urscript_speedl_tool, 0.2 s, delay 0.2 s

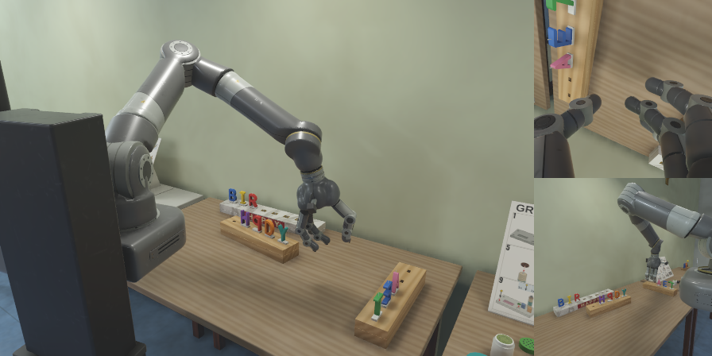R 163 500 982, 27 96 3, -91 25 34, 33, tips 0 -43 176, 30 39 178, 0 13 178, -30 38 178. Camera 680, -1 32 95, 100 2 0

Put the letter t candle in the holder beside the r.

speedl(in_tool([0.171, -0.203, 0.041, 0.10, 0.01, 0.47]), a=5)
rq_move(200)
set_thumb([0.000, 0.000, 0.000])
set_index([0.000, 0.000, 0.000])
set_middle([0.000, 0.000, 0.000])
set_ring([0.000, 0.000, 0.000])
